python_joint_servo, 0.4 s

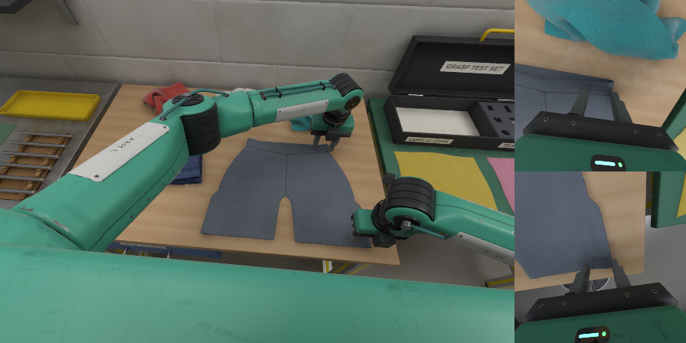R joints 33 60 -64 139 -126 92 -109, 335 -245 835, 1 0 -100, 0 -100 0, 42. L joints 71 -10 -87 53 71 -83 63, 624 -163 830, 0 0 -100, 0 -100 0, 42. Torso joints 655. Base. Head 5 57. Camera 125 3 1433, 54 5 -84, 9 -100 0
right.servo_j([0.581, 1.055, -1.115, 2.421, -2.202, 1.603, -1.897])
right.gripper.move(0.042)
left.servo_j([1.239, -0.180, -1.523, 0.918, 1.240, -1.454, 1.106])
left.gripper.move(0.042)
torso.move(0.655)
base.move(0.000, 0.000, 0.000)
head.move(0.086, 0.996)

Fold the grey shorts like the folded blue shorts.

right.servo_j([0.575, 1.053, -1.120, 2.418, -2.212, 1.598, -1.896])
left.servo_j([1.234, -0.178, -1.526, 0.920, 1.237, -1.450, 1.106])
base.move(0.000, 0.000, -0.001)
